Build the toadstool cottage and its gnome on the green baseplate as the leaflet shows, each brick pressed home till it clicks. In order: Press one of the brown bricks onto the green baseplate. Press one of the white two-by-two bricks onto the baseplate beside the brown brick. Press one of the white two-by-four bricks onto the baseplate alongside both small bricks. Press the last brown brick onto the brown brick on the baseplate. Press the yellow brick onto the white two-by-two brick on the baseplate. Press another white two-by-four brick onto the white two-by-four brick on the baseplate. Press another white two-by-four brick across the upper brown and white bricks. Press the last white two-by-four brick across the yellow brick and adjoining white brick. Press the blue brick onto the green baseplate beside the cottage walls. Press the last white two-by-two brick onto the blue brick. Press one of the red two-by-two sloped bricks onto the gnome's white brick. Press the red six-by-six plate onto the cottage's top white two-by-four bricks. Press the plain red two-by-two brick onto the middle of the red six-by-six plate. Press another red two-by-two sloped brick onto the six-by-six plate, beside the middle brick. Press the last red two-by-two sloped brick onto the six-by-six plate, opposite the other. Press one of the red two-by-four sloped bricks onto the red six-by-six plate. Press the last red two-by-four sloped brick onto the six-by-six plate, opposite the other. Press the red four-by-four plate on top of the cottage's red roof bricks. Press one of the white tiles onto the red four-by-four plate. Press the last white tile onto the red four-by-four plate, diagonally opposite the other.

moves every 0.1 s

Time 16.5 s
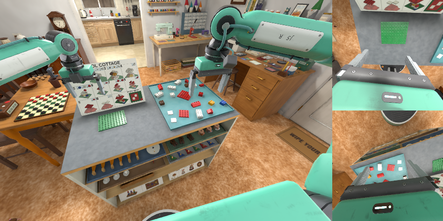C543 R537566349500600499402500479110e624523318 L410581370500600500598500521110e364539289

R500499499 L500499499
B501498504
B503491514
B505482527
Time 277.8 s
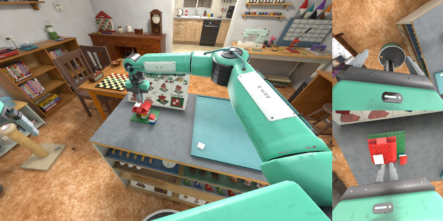C543 R468607383501600500599499486012e550539348 L387574301500600500582500558110e338546227

R551504469500483500500
R554509466500480500534
R554512465499479500500
R555514466499478499500
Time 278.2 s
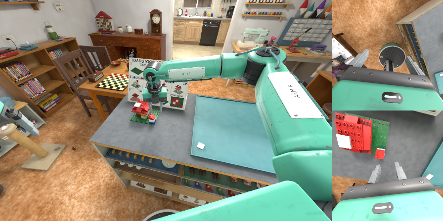C543 R489610369500600500599500515046e575538347 L387574301500600500582500558110e337546226

R554515466499479499500
R554515466499479500500e553505485
R555515466499479500500
R554514467499479499500
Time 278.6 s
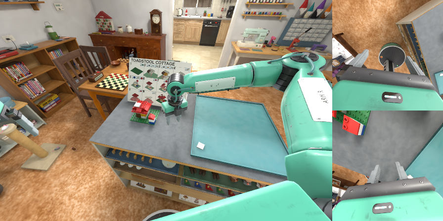C543 R512617354500600500589500545046e598540340 L387574301500600500582500558110e337546226

R554514467499479499500
R552515468500479500500
R548514470500479500500
R543511473499479499500e538507472
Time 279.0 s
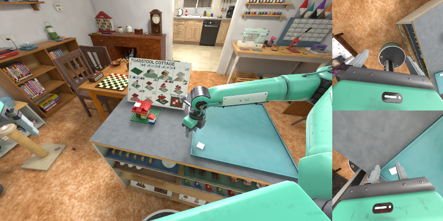C543 R533623341500600500571500570046e620545328 L387574301500600500582500558110e337546227

R534509478499481499500e530505476
R526507484500484500500e521505480
R518505489500489500500e514504486
R511502493499493499500e507503493
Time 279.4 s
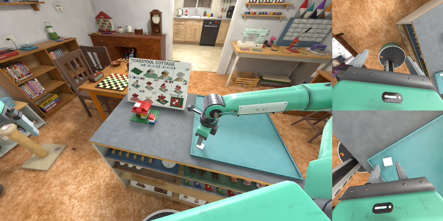C543 R543626335500600499555501584046e631547319 L387574301500600500582500558110e337546227

R505500496
R502500498500499500500
hold
hold
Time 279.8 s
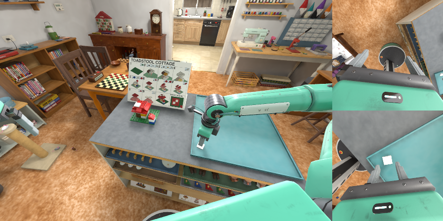C543 R544625334500600499553501585046e632547318 L387574301500600500582500558110e337546227

hold
hold
R499500500
hold
hold
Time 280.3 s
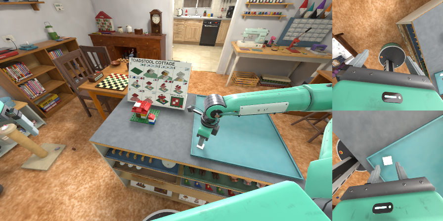C543 R543626334500600499553501585046e631547318 L387574301500600500582500558110e337546227

hold
R500506498
R500513498
R500520499
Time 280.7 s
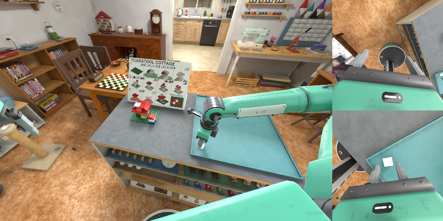C543 R543629334500600499553501585046e631549319 L387574301500600500582500558110e337546227

R500523499500499500500
R500519499
R501511499
R501504499
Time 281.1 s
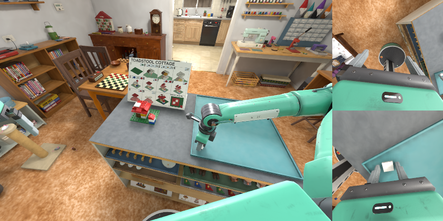C543 R543636334501600498552501585046e630552320 L387574301500600500582500558110e337546227

hold
hold
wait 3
R500499499500500500460
R500500499500500500460
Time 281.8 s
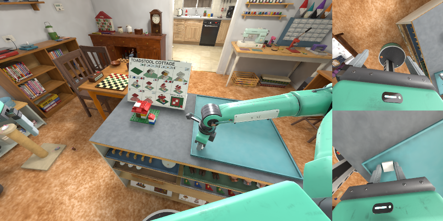C543 R543637334501600499553501585038e630552320 L387574301500600500582500558110e337546227

R501500499500500500462
R501500499
R501496499
R501488499
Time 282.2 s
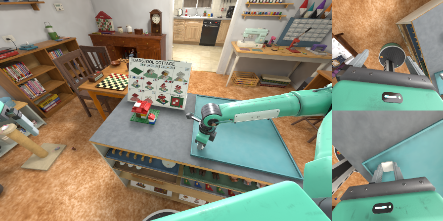C543 R543635334501600498553501585031e630552320 L387574301500600500582500558110e337546227

R500475500e503486497
R499460500
R495452503
R489453508500499500500
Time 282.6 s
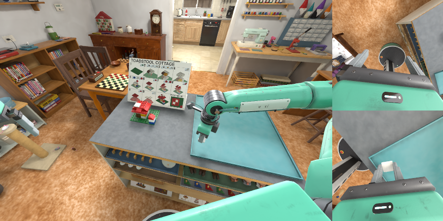C543 R541619335500600499552501585031e631546319 L387574301500600500582500558110e337546227

R481458514500498500500
R474465520500497500500e475479519
R467472526500496500500
R460480532500495500500
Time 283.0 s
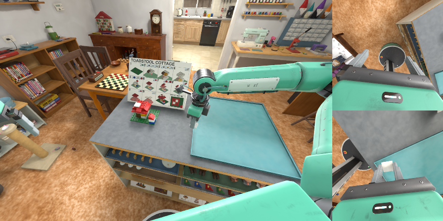C543 R529605345501600498548501588031e621537326 L387574301500600500582500558110e337546227

R455487536500494500500
R452494538501494500500
R450497540501494501500e445497528
R450499540501494501500e445498524
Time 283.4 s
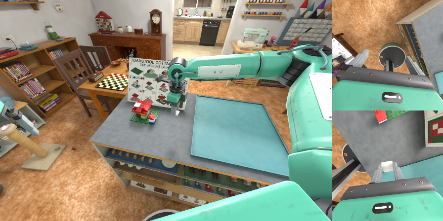C543 R508603362501600498540502592031e600535338 L387574301500600500582500558110e337546227

R450499541501494501500e444502521
R449500541501494501500e443506518
R450501541501495501500e441508515
R451502540501494500500
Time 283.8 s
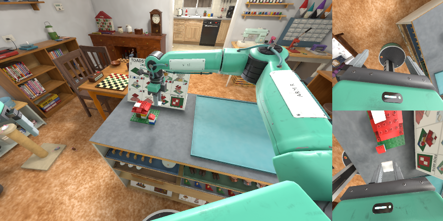C543 R486603380501600498532502595031e575536346 L387574301500600500582500558110e337546226

R455505537502494500500
R461509533502495501500
R470512526501497501500
R481516518501498500500
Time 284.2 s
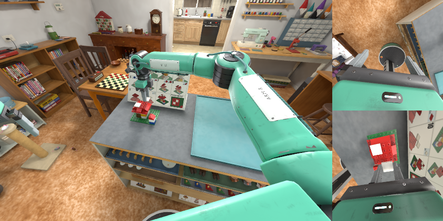C543 R470607393501600498526502597031e553542348 L387574301500600500582500558110e338546226

R490517511
R498514504
R501508500
hold
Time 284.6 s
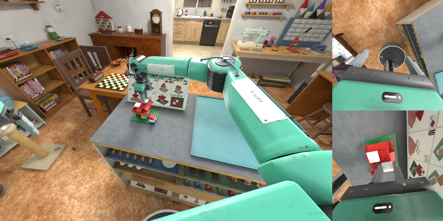C543 R468612395501600499525501597031e548545348 L387574301500600500582500558110e338546226

hold
hold
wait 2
R503499499
hold
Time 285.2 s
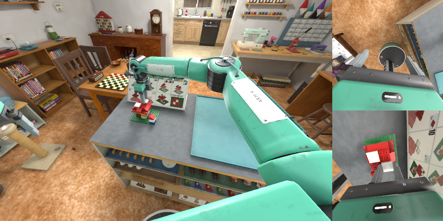C543 R469613395501600499525501597031e548546349 L387574301500600500582500558110e338546226

hold
hold
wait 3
R499500498500499501500
R498501497
